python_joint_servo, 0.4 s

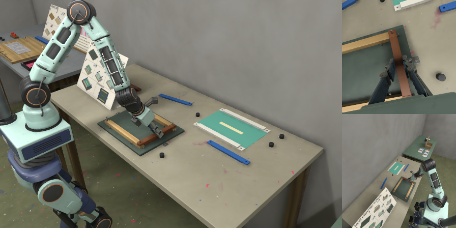R joints 15 36 -33 129 100 38 -133, 430 -255 46, 50 0 -87, 0 -100 0, 23. Torso joints 391. Base. Camera -310 -1213 879, 56 65 -52, 74 -67 -4
arm.servo_j([0.262, 0.628, -0.580, 2.258, 1.748, 0.659, -2.315])
arm.gripper.move(0.023)
torso.move(0.391)
base.move(0.000, 0.000, 0.000)

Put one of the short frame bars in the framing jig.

arm.servo_j([0.265, 0.645, -0.574, 2.257, 1.775, 0.664, -2.340])
arm.gripper.move(0.000)
